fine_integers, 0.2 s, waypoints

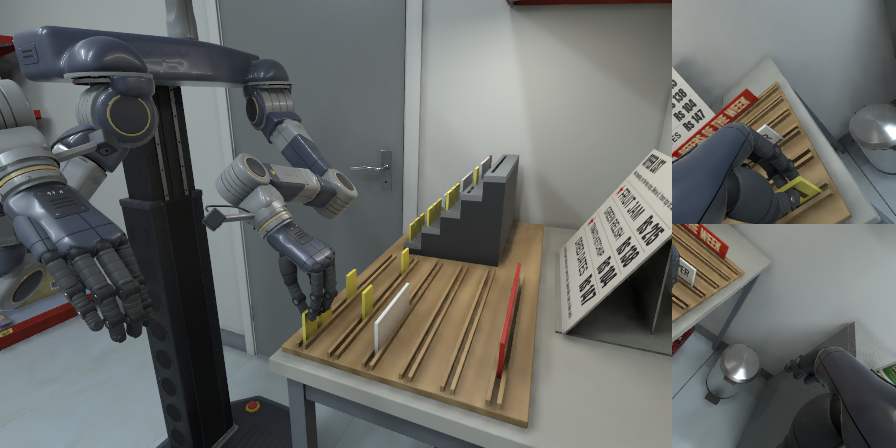R 320 -423 175, 0 0 -100, 100 0 0, 96, tips 15 -12 123, 21 106 124, 4 106 125, -13 107 122, -28 104 102. L 421 -173 69, 7 0 -100, -100 1 -7, 4, tips 15 -36 125, 24 -54 126, 7 -55 126, -10 -40 66, -21 -39 60. Base. Camera 729 -638 378, -46 84 -29, 88 47 -3
32003,-42312,17549,-22194,-22198,-1,9600,1496,-1205,12306,2111,10566,12424,395,10633,12532,-1254,10669,12162,-2814,10437,10222,42100,-17260,6875,-21694,21976,-783,386,1487,-3580,12500,2446,-5437,12589,662,-5494,12558,-974,-4034,6602,-2137,-3878,5962,0,0,0

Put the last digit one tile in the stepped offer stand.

32023,-42311,17542,-22200,-22206,17,9600,1492,-1200,12307,2112,10562,12425,393,10631,12533,-1256,10666,12164,-2815,10434,10224,42119,-17242,6796,-21697,21974,-776,0,1587,-4680,12200,2346,-5337,12489,562,-5094,12458,-974,-4034,6402,-2137,-3978,5762,1,-2,-3
